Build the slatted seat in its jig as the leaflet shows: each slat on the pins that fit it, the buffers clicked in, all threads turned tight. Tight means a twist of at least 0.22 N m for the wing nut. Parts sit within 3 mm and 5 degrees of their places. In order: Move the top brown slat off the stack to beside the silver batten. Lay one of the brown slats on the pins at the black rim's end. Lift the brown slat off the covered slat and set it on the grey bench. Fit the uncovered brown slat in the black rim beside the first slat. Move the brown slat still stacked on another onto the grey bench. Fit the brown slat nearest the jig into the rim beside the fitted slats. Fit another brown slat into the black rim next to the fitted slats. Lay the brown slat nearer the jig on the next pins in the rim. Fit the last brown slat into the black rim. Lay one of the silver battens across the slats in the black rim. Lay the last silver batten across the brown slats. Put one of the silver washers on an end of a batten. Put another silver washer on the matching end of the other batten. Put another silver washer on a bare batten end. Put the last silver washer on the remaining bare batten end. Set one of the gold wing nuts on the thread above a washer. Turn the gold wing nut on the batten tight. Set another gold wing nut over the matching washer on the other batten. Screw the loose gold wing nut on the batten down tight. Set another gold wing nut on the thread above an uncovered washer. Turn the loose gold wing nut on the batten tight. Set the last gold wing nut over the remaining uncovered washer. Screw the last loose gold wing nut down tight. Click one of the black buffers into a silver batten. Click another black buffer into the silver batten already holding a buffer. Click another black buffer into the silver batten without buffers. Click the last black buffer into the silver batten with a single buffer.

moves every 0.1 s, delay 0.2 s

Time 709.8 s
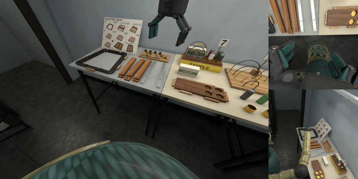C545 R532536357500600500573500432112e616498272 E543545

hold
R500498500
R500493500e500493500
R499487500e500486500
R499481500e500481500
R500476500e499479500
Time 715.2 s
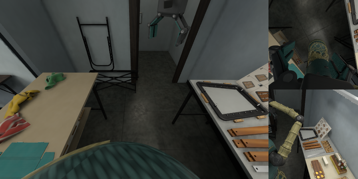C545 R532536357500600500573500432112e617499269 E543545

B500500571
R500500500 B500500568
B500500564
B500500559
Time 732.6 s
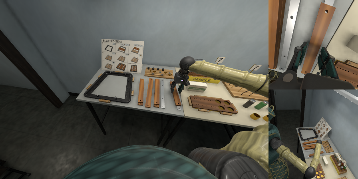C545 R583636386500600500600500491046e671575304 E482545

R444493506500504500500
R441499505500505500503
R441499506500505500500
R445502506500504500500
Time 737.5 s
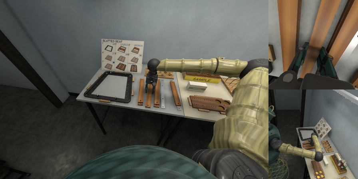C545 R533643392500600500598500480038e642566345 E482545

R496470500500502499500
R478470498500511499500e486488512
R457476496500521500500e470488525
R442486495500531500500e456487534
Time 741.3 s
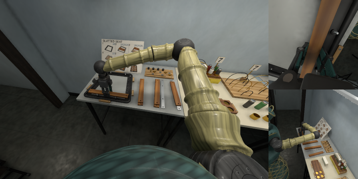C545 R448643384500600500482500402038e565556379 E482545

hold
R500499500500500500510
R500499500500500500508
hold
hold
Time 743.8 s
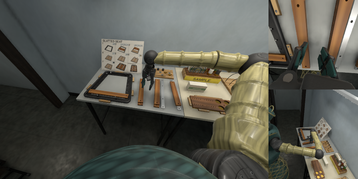C545 R529629390499600501593501464047e641561345 E482545

R527509502
R513505501
R504501500
hold
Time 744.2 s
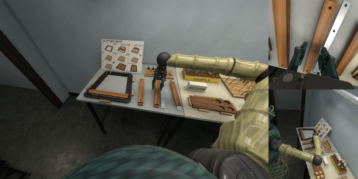C545 R547632391499600501598501482047e653565333 E482545

hold
R498500500
hold
R499505500
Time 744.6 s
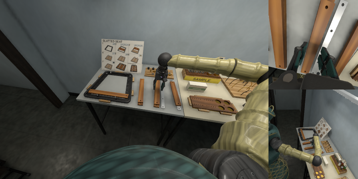C545 R548633391500600501598500482047e653565332 E482545

R500514500
R500519500e499509502
R499516499e500507501
R499509499
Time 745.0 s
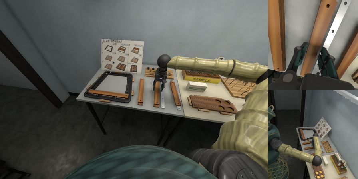C545 R548637391500600501598500482047e653566333 E482545

R499502499500500500500
hold
hold
R500500500500500500460
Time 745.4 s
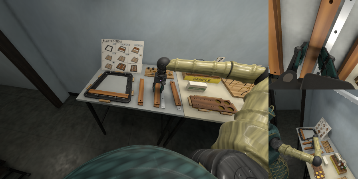C545 R548640391500600500598500482047e653568333 E482545

R500500500500500500460
R499499500500500500460
R499500500500500500490
R500500499500500500490
R500499499500500500490
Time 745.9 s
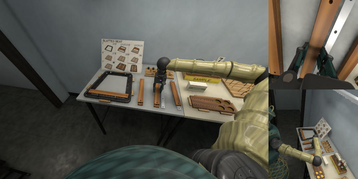C545 R548640391500600500598500482038e653568333 E482545

hold
hold
hold
hold
hold
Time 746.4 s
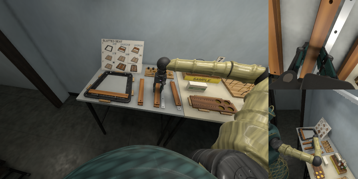C545 R548640391500600500598500482038e653568333 E482545

hold
R499500499
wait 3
R499495500
R499489500
R498480500
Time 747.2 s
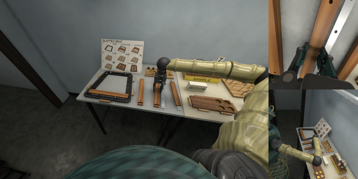C545 R548640391500600500598500482038e653568333 E482545

R494474500
R479482501500501499500
R465497502
R464505502e476496526
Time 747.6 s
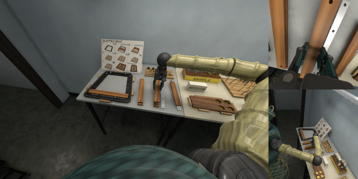C545 R545632391500600501598500481038e652565333 E482545

R475506501500501501500
R488504500
hold
hold
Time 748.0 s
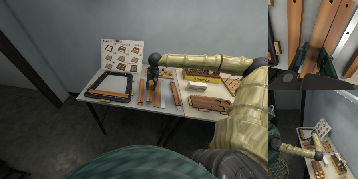C545 R533634392500600500598500480038e643563343 E482545

hold
R499511500500499500500
R499521501
R500521501
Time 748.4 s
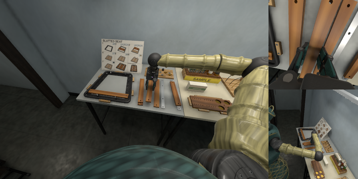C545 R532634392500600500598500480038e642563344 E482545

R500513500
R500507499
R500504499
R500502499
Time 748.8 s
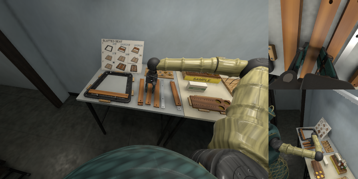C545 R532642392500600500598500481038e642565345 E482545

hold
hold
hold
R499500500500500500510
R499500500500500500508
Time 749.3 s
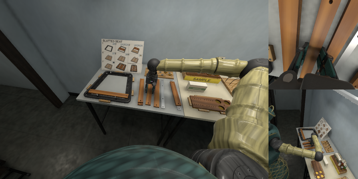C545 R532643392500600500598500481038e642565345 E482545

hold
hold
R500497500
R500492500
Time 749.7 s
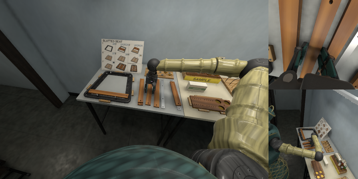C545 R532643392500600500598500481047e642565345 E482545

R500484499
R499475499
R509475499
R526484498500499499500e519503481
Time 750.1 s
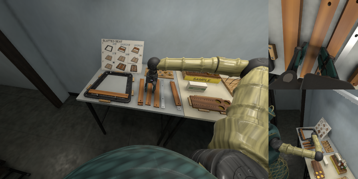C545 R532640392500600500598500481047e642564344 E482545

R534495497
R531504497
R519505499
R507502499
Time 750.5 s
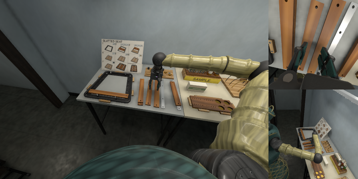C545 R541633391500600500598500482046e649565337 E482545

hold
R500500499
hold
R500504500500500500497
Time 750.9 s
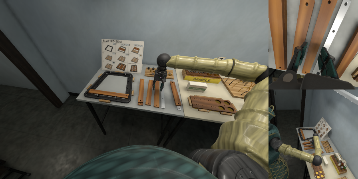C545 R547634391500600500598500482046e652566333 E482545

R499511500
R499515500
R499514500
R499512500
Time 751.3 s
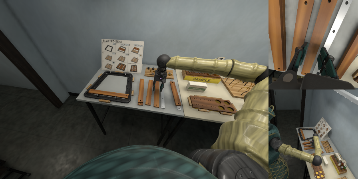C545 R547637391501600500598500482044e652566334 E482545

R499511499
R500508499
hold
R499500500
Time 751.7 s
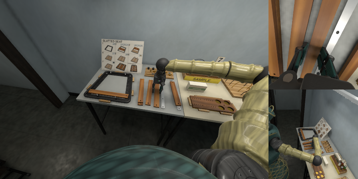C545 R547642391501600500598499482044e652568334 E482545

R499499500500500500460
R499499500500500500460
R500500500500500500460
R500500500500500500490
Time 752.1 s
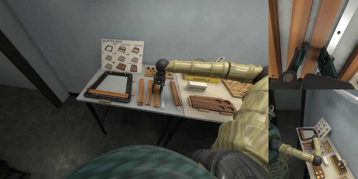C545 R547643391501600500598499482043e652568334 E482545

R499500499500500500490
R499500499500500500490
hold
R500500500
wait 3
R499495500
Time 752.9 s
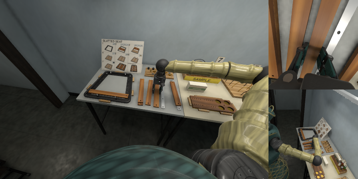C545 R547643391501600500598499482038e652568334 E482545

R499488500
R499478500
R497471499500501500500
R481469500500508499500e489491512
R463472502499516498500
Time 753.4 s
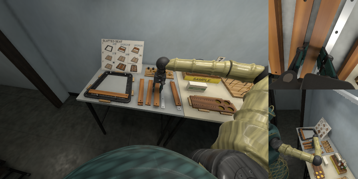C545 R547638391500600500598500482038e652566334 E482545

R446484504499524496500
R438494504498531496500
R436499503498534496500e444488545
R436499503498534497500
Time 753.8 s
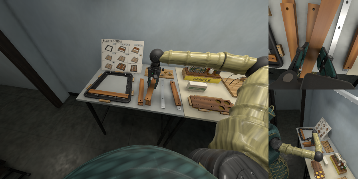C545 R533627392503600499591497460038e641560345 E482545

R435500503497534498500
R433500503497534498500
R433500503497534498500
R434500503496534499500e444498523
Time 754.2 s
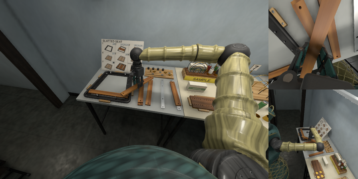C545 R504628393507599492559489420038e615555363 E482545

R435500503496534500500e448502519
R436501503496533501500
R441505503497527501500
R449509503498519501500
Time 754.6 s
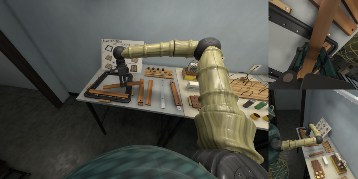C545 R475628394503598483512483402038e589553374 E482545

R462512502499510501500
R475512502
R488507502
R497501501501500501500
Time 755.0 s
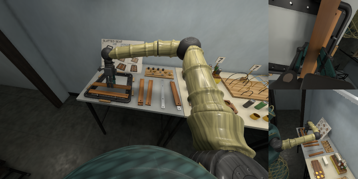C545 R453631395497598479482479404038e570554378 E482545

hold
hold
R500500500
hold
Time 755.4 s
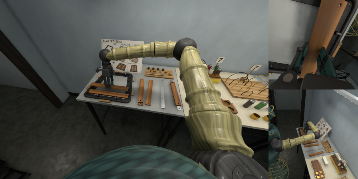C545 R450633396496598480482479404038e567555379 E482545

R500500500
hold
R500500500
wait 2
R500510500
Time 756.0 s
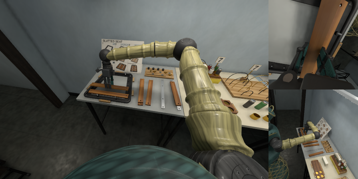C545 R450633396496598480482479404038e568555379 E482545

R500519500
R500518500
R500511500
R500506499
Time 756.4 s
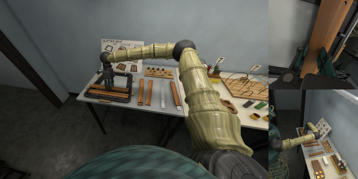C545 R450639396496598479482479404038e567557379 E482545

R500505499
hold
hold
R500500500500500500510
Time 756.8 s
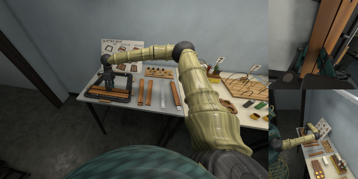C545 R450642396496598480482479404038e567559380 E482545

R500500500500500500508
hold
hold
hold
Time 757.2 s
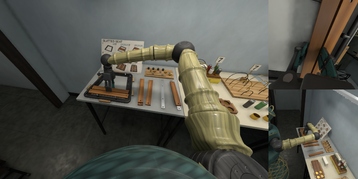C545 R450642396496598479482479404046e567559380 E482545

R500495500
R500488500
R502477499e506492498
R507469499501497500500e509488497
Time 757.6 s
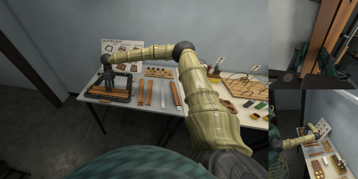C545 R450640396496598479482479404047e567559380 E482545

R525475499502481500500e521489495
R544486498504464500500e534493493
R554494499506456500500e542497491
R557498499506452501500
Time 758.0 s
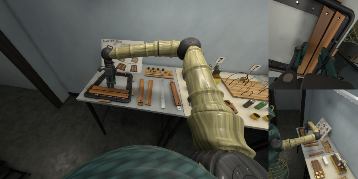C545 R458630396500598482501482402047e572554378 E482545

R556500498505451502500
R556501498504451503500
R555501498504451504500
R553501498503454504500e556511476
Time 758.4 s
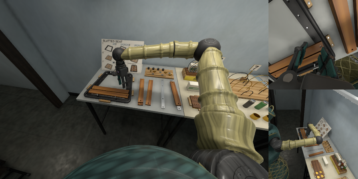C545 R482629395506600493566491426047e593554373 E482545

R550503498502461503500
R546507498501470503500
R537509498500483502500
R528509498500494500500
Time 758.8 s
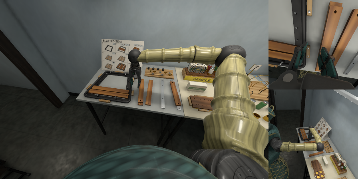C545 R505630394501600501598499480047e617558363 E482545

R515505499
R505501499
R500500499
hold
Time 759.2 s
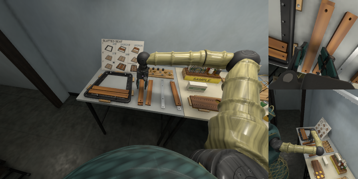C545 R515633394500600501600500490047e629561355 E482545

hold
R499500500
R498500500
hold
R499499500
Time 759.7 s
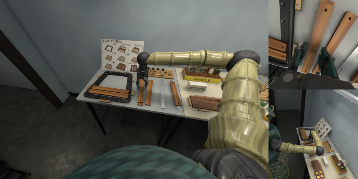C545 R515633394500600501599500490047e629561355 E482545

hold
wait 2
R499510499
R500519499
R500519500e501509501
